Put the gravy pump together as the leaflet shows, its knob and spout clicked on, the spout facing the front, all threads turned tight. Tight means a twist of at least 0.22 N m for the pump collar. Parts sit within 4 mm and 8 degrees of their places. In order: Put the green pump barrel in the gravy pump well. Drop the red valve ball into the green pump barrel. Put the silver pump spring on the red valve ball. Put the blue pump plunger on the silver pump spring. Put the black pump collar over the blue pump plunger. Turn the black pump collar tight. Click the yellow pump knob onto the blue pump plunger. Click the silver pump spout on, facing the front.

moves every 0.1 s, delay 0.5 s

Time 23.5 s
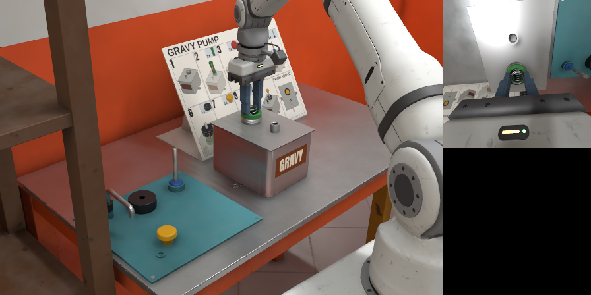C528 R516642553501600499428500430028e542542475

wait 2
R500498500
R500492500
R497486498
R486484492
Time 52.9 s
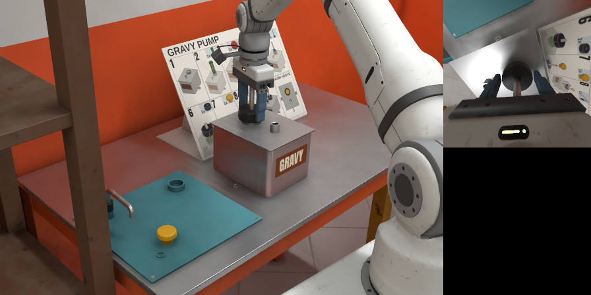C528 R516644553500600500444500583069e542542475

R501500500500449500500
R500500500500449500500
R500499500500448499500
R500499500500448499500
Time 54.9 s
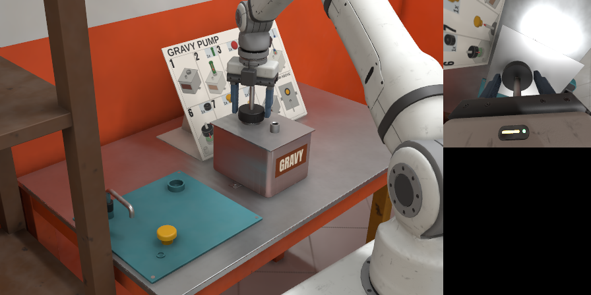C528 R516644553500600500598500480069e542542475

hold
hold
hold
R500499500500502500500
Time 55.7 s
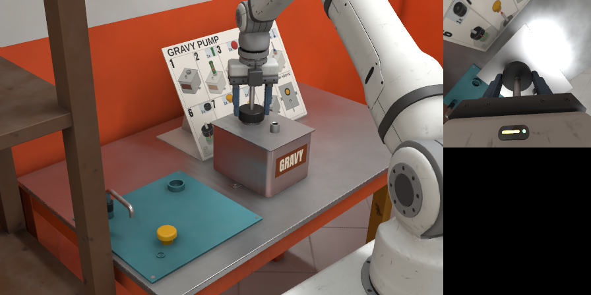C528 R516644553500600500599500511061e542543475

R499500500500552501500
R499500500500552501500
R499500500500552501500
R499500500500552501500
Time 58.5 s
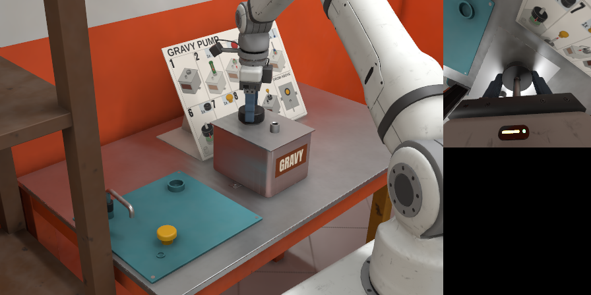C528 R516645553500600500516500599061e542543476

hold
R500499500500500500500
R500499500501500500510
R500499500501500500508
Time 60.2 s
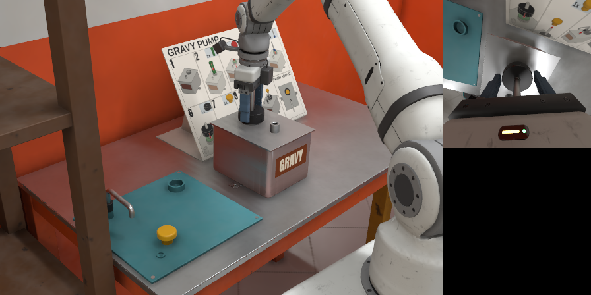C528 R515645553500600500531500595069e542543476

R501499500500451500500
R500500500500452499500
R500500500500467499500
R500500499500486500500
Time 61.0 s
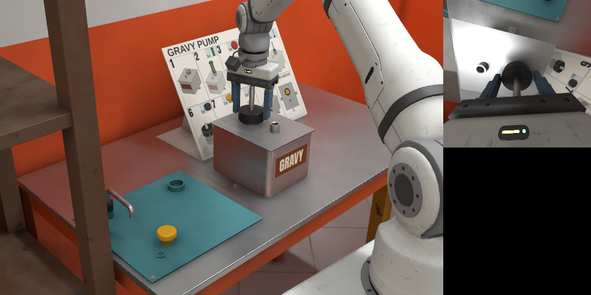C528 R516645553500600500412500547069e542543475

hold
R500500500
hold
hold
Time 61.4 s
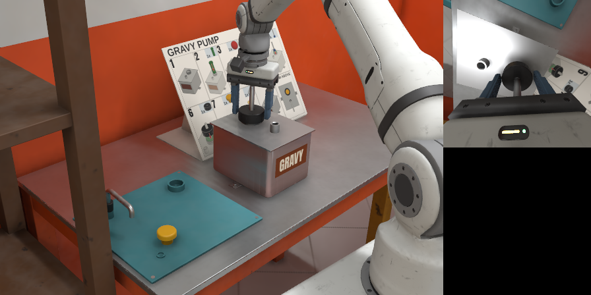C528 R516645553500600500407500536069e542542475

R500500500500501500500
R500500500500517500500
R500500500500538500500
R500500500500548500500
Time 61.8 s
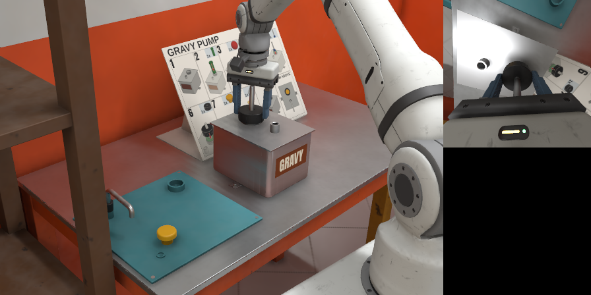C528 R516644553500600500407500536061e542542475

R500500500500550501500
R500500500500551501500
R500500500500551501500
R500500500500543501500
R500500500500533501500
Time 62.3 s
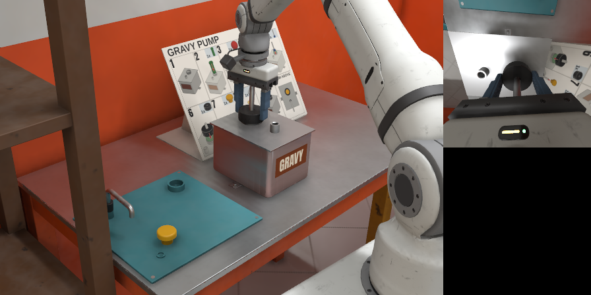C528 R516645553500600500426500568060e542542475

R500500500500524501500
R500500500500518501500
R500500500500512501500
R500500500500508501500
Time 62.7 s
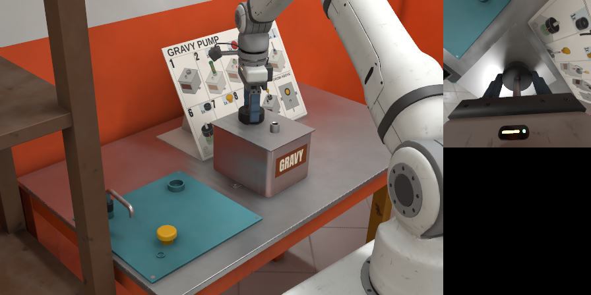C528 R516645553501600500492500600060e541543475

R500500500500505501500
hold
hold
R500500500501506501500
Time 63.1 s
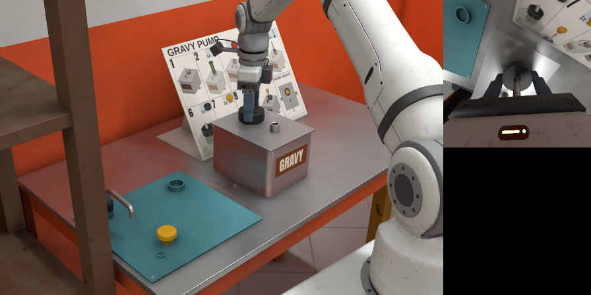C528 R516645553501600500526500597060e541543476

R500500500501511501500
R500500500501513501500
R500500500501514501500
R500500500500514501500
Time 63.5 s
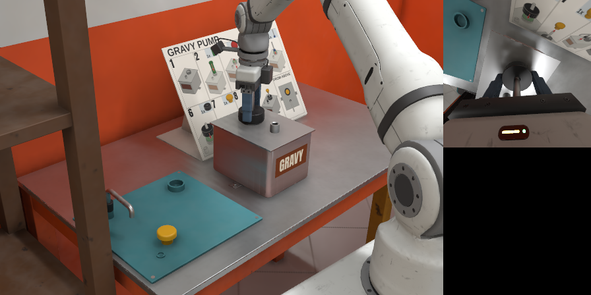C528 R516645553501600500531500595060e541543476

R500500500500514500500
R500500500500514500500
R500500500500514500500
R500500500500514500500
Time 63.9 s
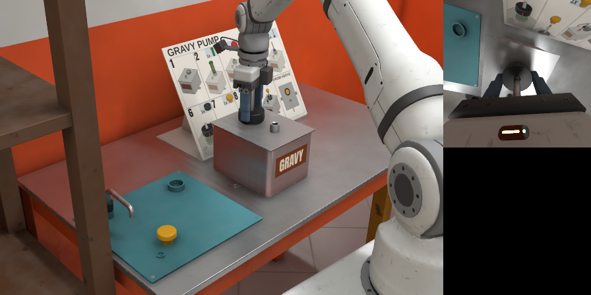C528 R516645553500600500546500589060e542543476

R500500500501513500500
hold
R500500500500503500500
hold
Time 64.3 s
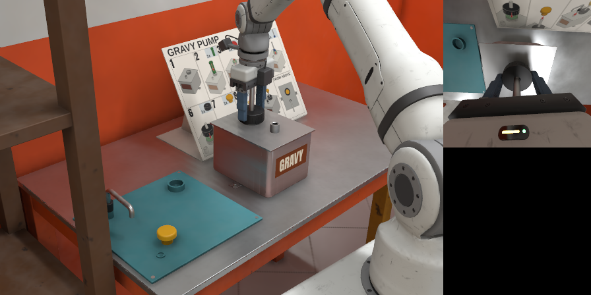C528 R516645553500600500564500577060e542543476

hold
R500500500500504500500
R500500500500507500500
R500500500500507500500
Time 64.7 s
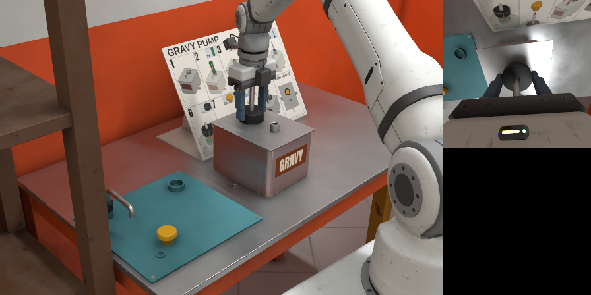C528 R516645553500600500574500567060e542543476

R500500500500507500500
hold
hold
R500500500500503500511
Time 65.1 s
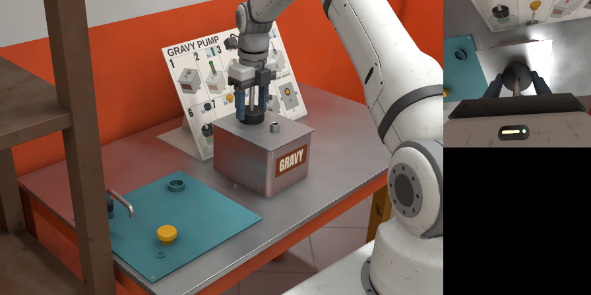C528 R516645553500600500576500565060e542543476

hold
hold
hold
R500499500
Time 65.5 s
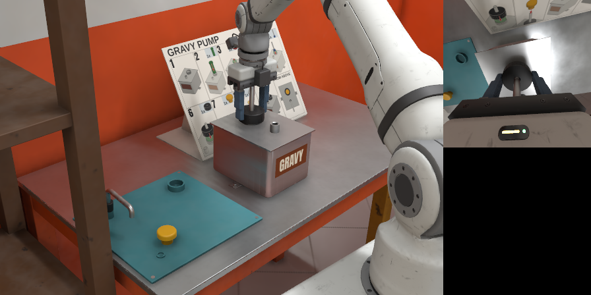C528 R516645553500600500579500561060e542543476

R500492500
R500483500501500500500
R500471498501497500500
R498463496500493500500
R495461491499488500500
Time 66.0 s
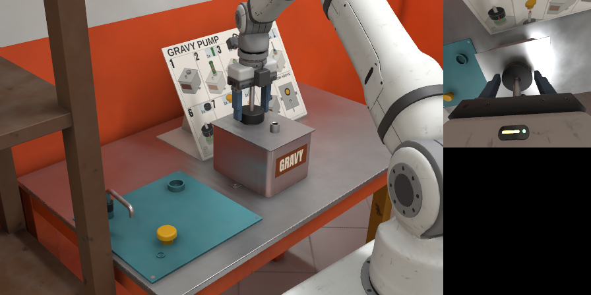C528 R516645554500600500580500560071e542543476

R491465485499485500500
R485474477500483500500
R481484471500482500500
R479496467500482500500
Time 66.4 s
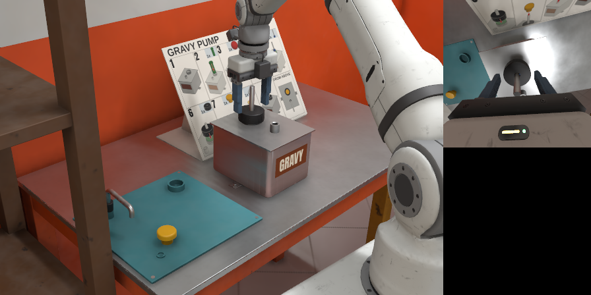C528 R516638553500600501580499561071e542539473

R478505467500482500500
R479511467500482500500
R480514468499482500500
R480517468499482500500
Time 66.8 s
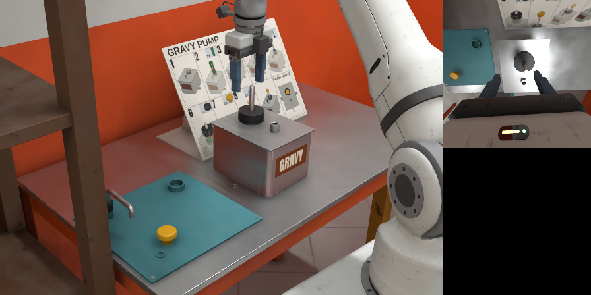C528 R512623547500600500565500576071e542529466

R480518470500482500500
R481520470500482500500
R482521470500482500500
R482522471500483500500
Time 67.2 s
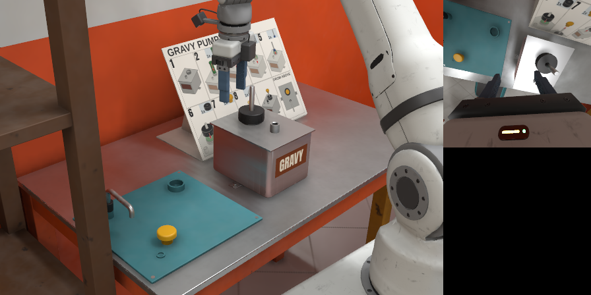C528 R504624534500600501545499589071e538522458

R482522472499483500500
R482523472499482500500
R482524472500482500500
R482524472500482500500
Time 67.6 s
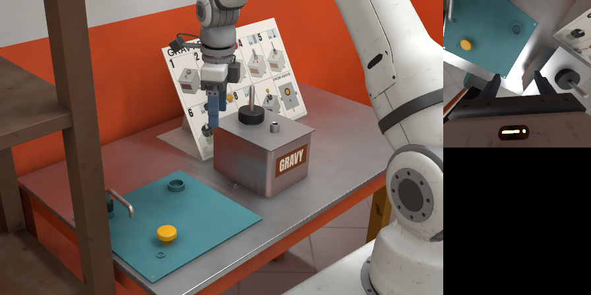C528 R495632518500600501515499599071e533520453

R483524472500482501500
R483524472500482501500
R483524472500482500500
R483525473500482500500
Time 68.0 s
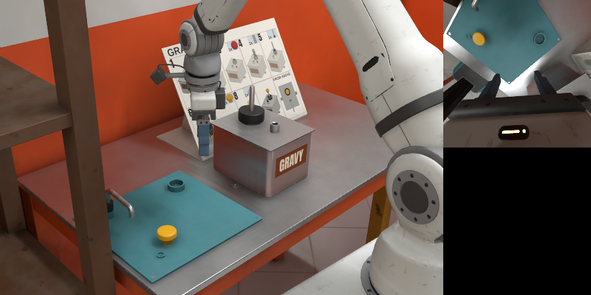C528 R488642505501600500488500599071e527521450

R483525474499483500500
R484523475499486500500
R486520477500489500500
R490514484
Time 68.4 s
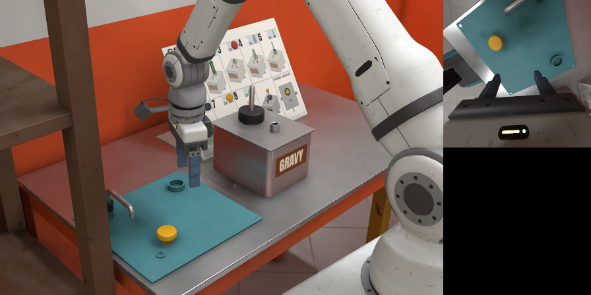C528 R481653493500600500461500592071e520524448

R494509491500498500500
R498504496
hold
R500499500
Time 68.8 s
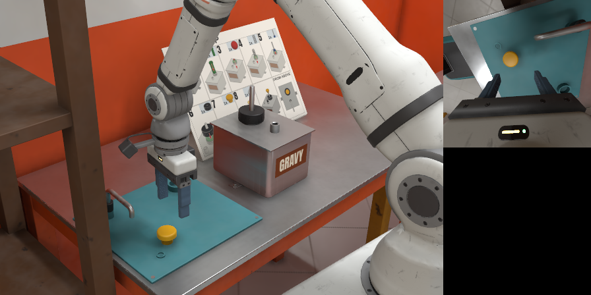C528 R474664481500600500440500580071e512528446

hold
R500501500500500500489
R501508500
R501514500
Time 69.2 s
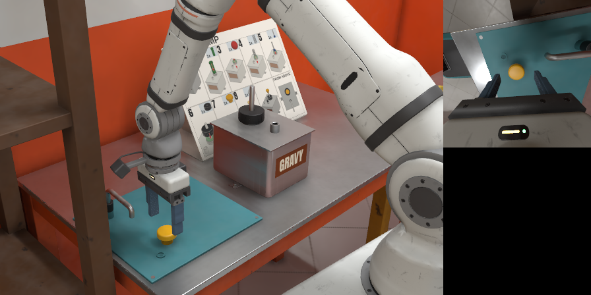C528 R471669476501600500435500576071e508531445

R501517500
R500516500
R500510500
R500503500500500501500
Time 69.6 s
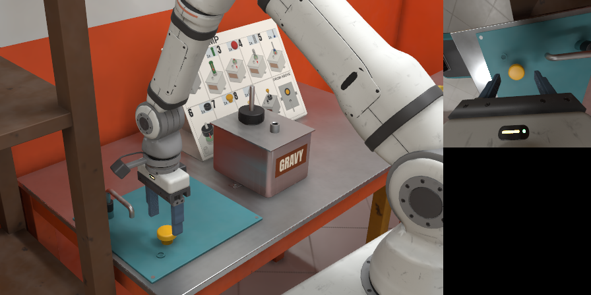C528 R471669476500600500435500576071e508531445

hold
hold
R500500500500500500470
hold
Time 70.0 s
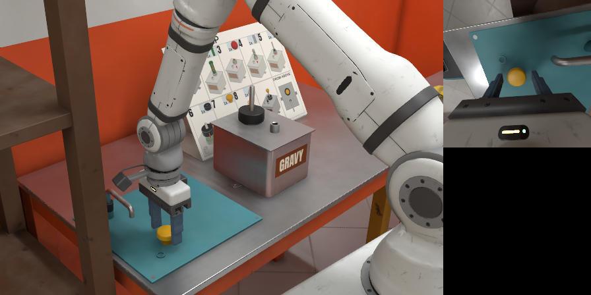C528 R471676476501600500435500576060e506536447

hold
hold
hold
hold
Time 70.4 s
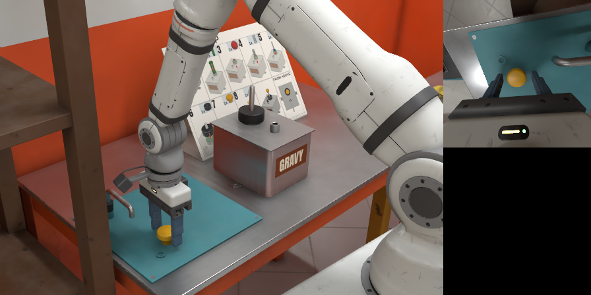C528 R471676476500600500435500576060e505536448

R501498500
R501492500
R501483502
R505475509500495500500
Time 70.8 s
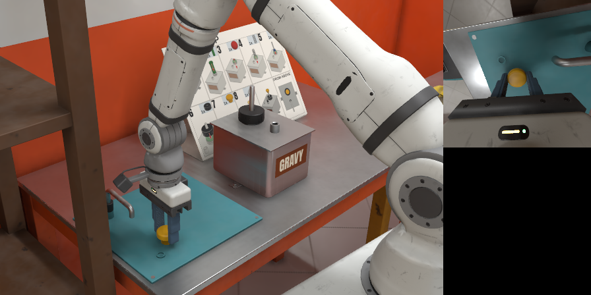C528 R471676476500600500435500576038e505536448

R510470515500489500500
R513469520500484500500
R515471522500482499500
R516473524500482499500
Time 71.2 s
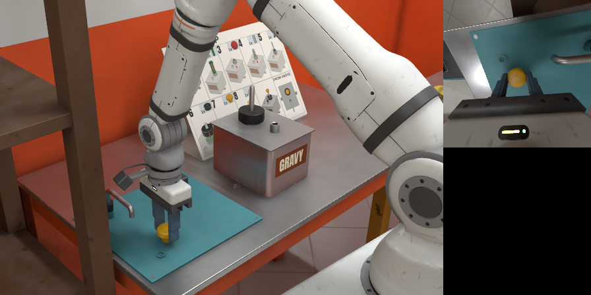C528 R472675476500600500435500576038e506535447

R516474525500482500500
R517475526500482500500
R517476527500482499500
R518477527500481499500
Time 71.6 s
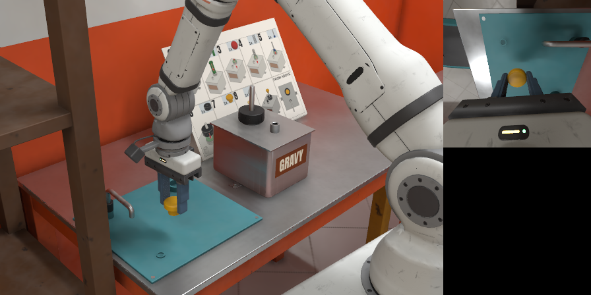C528 R476661483499600500422500563038e513528446

R518478527500481500500
R518478527501482500500
R518478528501482500500
R518479528500482500500
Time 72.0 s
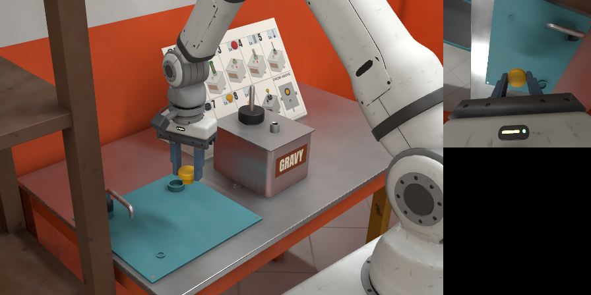C528 R482650495500600500408500540038e521523448

R518480528500482500500
R519480529500482499500
R519481529500481499500
R519482529500481500500
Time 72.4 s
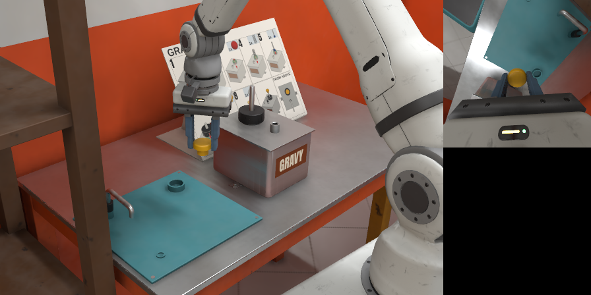C528 R490640507500600500401500513038e528520450

R519482529501482500500
R519482530501482500500
R519483530500482500500
R520485531500482500500
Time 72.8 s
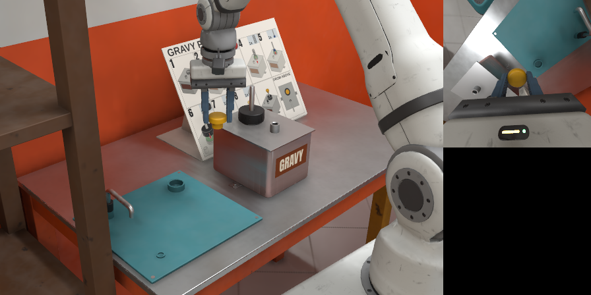C528 R497631520500600500401500485038e534520453

R521487531500482499500
R521489531501482499500
R519494530501483500500
R515502522500490500500
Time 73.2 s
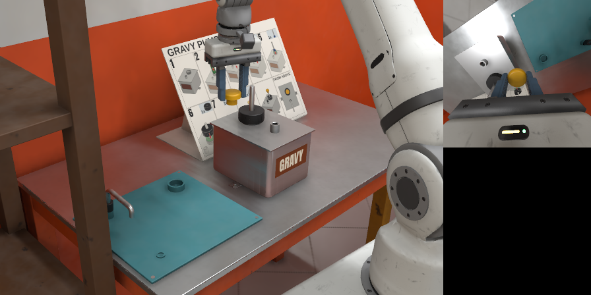C528 R504624532500600500408500461038e539522458

R509508513500497500500
R504506506
hold
R500500500
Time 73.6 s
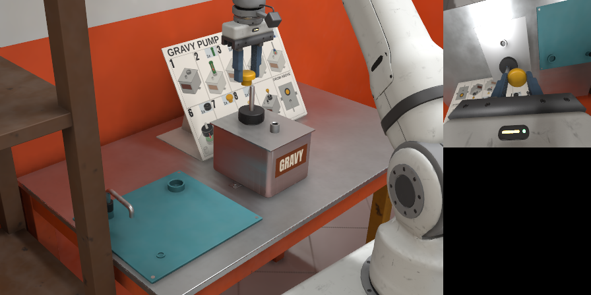C528 R513618547500600500424500435038e542527464

hold
hold
R499502500
R499504500
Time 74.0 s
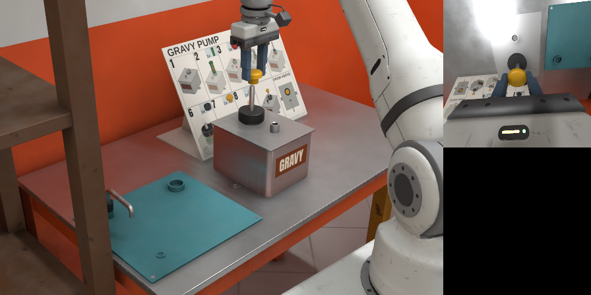C528 R516620553500600500428500431038e544533469

R499505501
R500505500
R500505500
R500505500
R500506500
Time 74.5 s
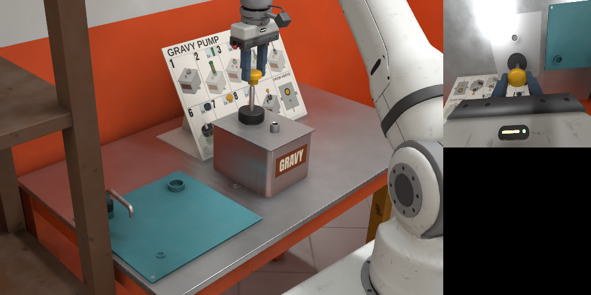C528 R516621553500600500428500431038e544533469

R500506499
R500505499
R500505500
R500507500
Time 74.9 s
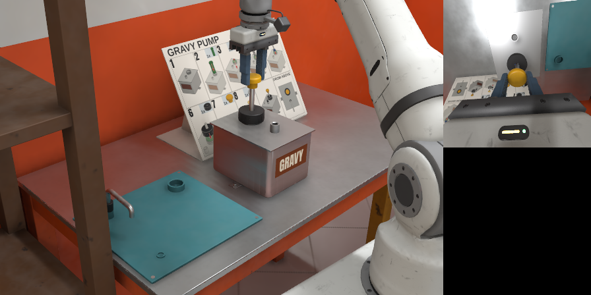C528 R516623553500600500428500431038e543534470

R500510500
R500512500
R500514500
R500517500
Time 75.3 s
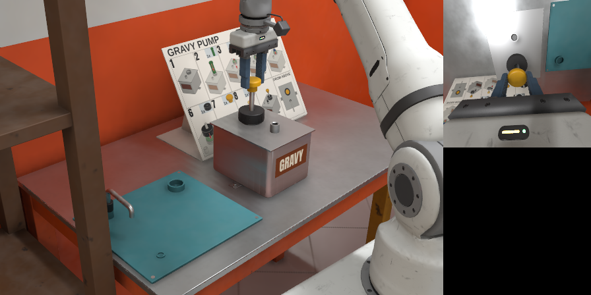C528 R516625553500600500428500431038e543534471

R501519500
R500501502500500500500
R500501501
R500501501500500499500
